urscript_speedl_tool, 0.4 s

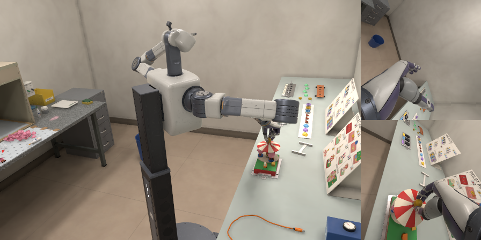R 420 828 1473, 1 100 0, 77 -1 63, 17, tips 14 32 124, 24 64 126, 7 64 125, -10 41 63, -21 40 58. L 35 329 1969, 85 -3 53, 48 -36 -80, 96, tips 15 12 123, 21 -106 124, 4 -106 125, -13 -107 122, -28 -104 102. Base. Camera 990, -3 42 91, 100 8 0

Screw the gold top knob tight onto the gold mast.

speedl(in_tool([0.002, 0.002, 0.001, 0.01, 0.00, 1.85]), a=5) # right
rq_move(249) # right
set_thumb([0.001, -0.009, 0.003]) # right
set_index([0.000, 0.000, 0.000]) # right
set_middle([0.000, 0.000, 0.000]) # right
set_ring([0.000, 0.000, -0.007]) # right
set_little([-0.001, 0.000, -0.007]) # right
speedl(in_tool([0.000, 0.000, 0.000, 0.00, 0.00, 0.00]), a=5) # left
rq_move(0) # left
set_thumb([0.000, 0.000, 0.000]) # left
set_index([0.000, 0.000, 0.000]) # left
set_middle([0.000, 0.000, 0.000]) # left
set_ring([0.000, 0.000, 0.000]) # left
set_little([0.000, 0.000, 0.000]) # left
set_base([0.000, 0.000, 0.000])
